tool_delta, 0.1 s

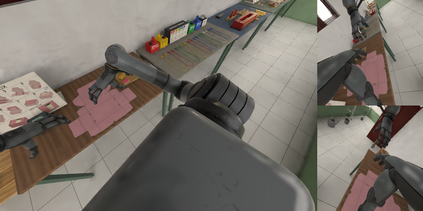R -262 474 350, -5 100 -4, -78 -6 -63, 96, tips 17 -37 107, 32 130 106, 6 131 107, -21 131 104. L -457 473 119, 4 100 6, -45 7 -89, 96, tips 17 37 106, 32 -130 106, 6 -131 107, -21 -131 104. Base. Head -50 59. Camera 1585, 0 86 51, 100 0 0

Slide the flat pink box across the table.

R500501500500500500500t500499500i500500500m500500501r500500500 L499501500500500500500t500500500i500500500m500500501r500501500 B496500461
